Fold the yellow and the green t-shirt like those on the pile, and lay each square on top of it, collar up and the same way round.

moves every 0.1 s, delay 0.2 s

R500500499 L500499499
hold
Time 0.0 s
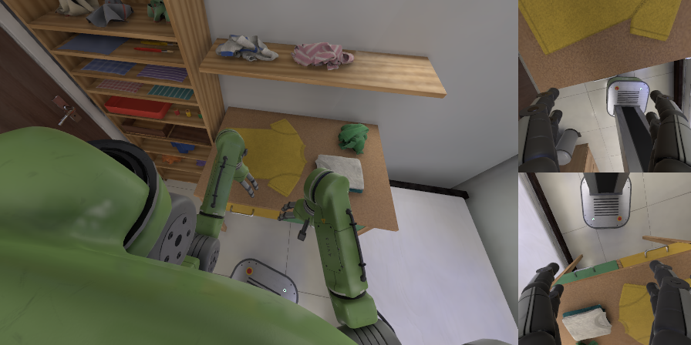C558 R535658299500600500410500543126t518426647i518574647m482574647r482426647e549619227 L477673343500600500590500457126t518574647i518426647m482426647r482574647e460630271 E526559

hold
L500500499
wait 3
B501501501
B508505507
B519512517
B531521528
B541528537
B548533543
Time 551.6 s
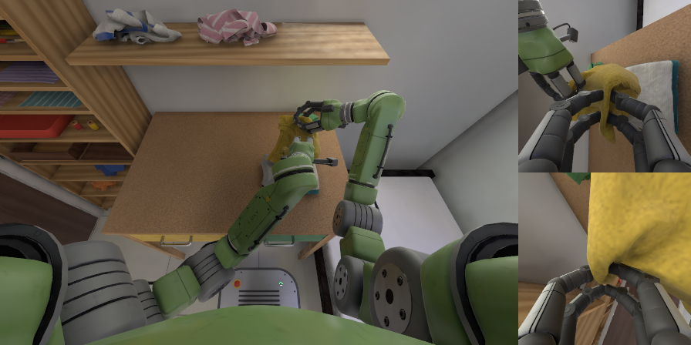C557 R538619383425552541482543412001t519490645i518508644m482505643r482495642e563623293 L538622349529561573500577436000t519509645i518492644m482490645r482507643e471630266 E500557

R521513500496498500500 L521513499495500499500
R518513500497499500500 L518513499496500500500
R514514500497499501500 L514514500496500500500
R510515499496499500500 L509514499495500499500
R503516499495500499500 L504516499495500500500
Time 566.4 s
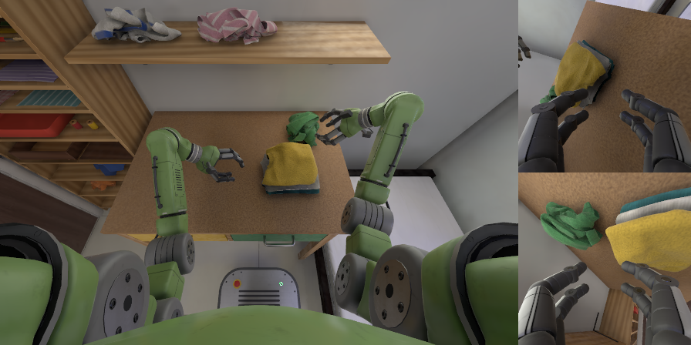C557 R560631383448573544466530411049t519467647i518532647m482533647r482467647e566621292 L476650350570570510440566454048t519532647i518468647m482468647r482532647e445630272 E500557

L502500492512511506500
L502500492512511506500
L502500492512511506500
L502500492512511506500
L502500493512511506500m500501500r500499500
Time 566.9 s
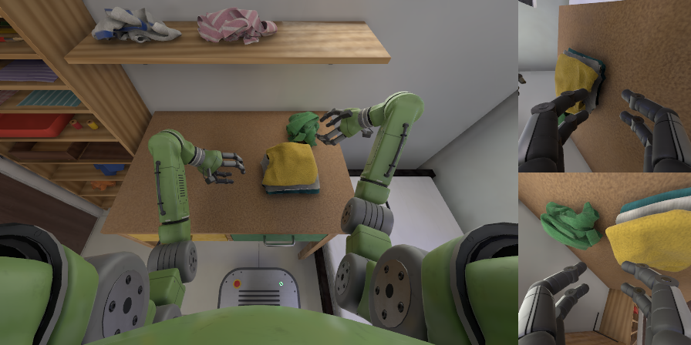C557 R560631384448573544466530411049t519467647i518532647m482533647r482467647e566621292 L477650347564576513427566482048t519532647i518468647m482468647r482532647e446632268 E500557

L503501493512511506500
L503500493512510505500
L501500495507506503500
hold
hold
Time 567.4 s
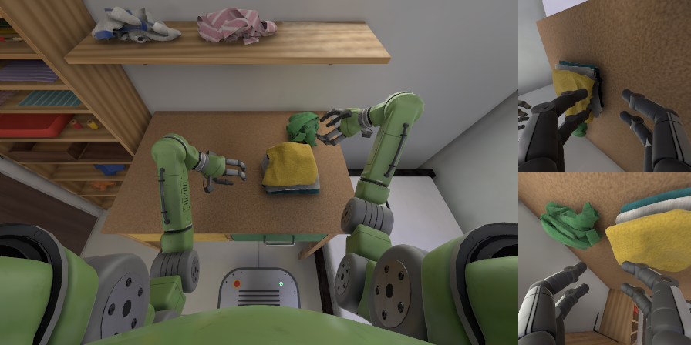C557 R560631384448573544466530411049t519467647i518532647m482533647r482467647e566621293 L478650344560578518420559508048t519532647i518468647m482469647r482532647e448635264 E500557

L500500499500500500500
hold
L500499499501501500500
L501500497505504502500
L503500495510508505500
L504500493512511506500
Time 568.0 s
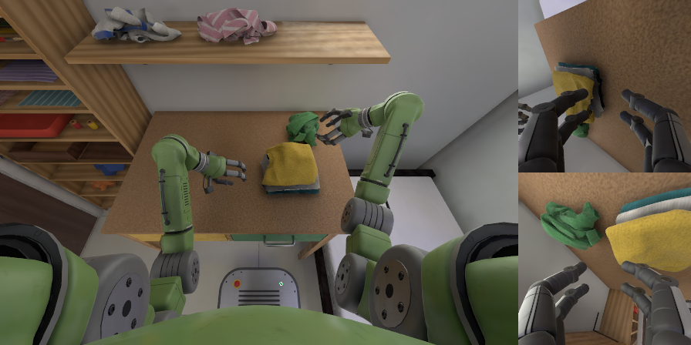C557 R560631384448573544466530411049t519467647i518532647m482533647r482467647e566621292 L478651344559579518419558512048t519532647i518468647m482469647r482532647e448636263 E500557

L504501493513511506500
L504501494512511506500
L504501494512511506500
L504501494512511506500
L505501494513510505500
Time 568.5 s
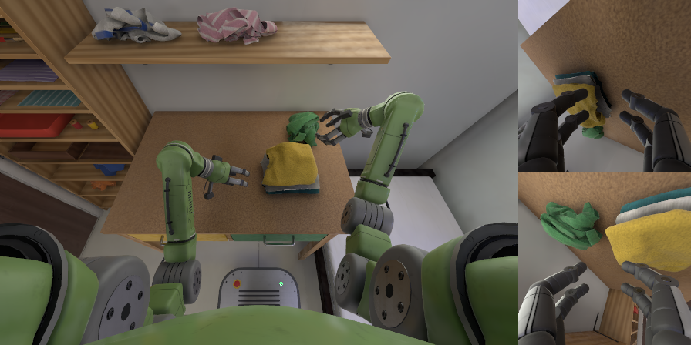C557 R560631384448573544466530411049t519467647i518532647m482533647r482467647e566621293 L480651341554580525419543540048t519532647i518468647m482469647r482532647e449639258 E500557

L506501495513510505500
L506501495512511506500
L506501495512511506500
L506502496512511506500i500501500
L506502496512511506500
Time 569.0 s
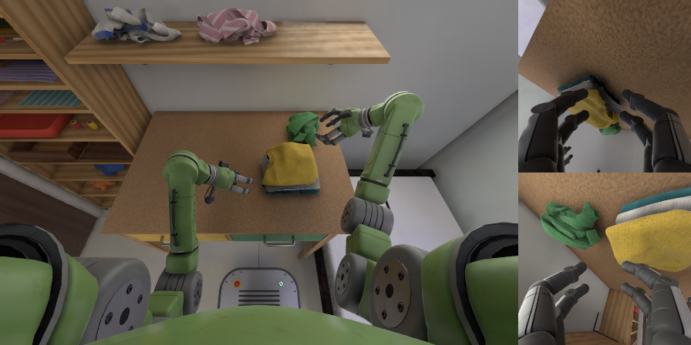C557 R560631384448573544466530411049t519467647i518532647m482533647r482467647e566621293 L483652339551579533426522563048t519532647i518468647m482469647r482532647e449642253 E500557

L506502496512510505500
L508502495511506504500
L509503495509502504500
L513505494505494503500
L517507494502487501500
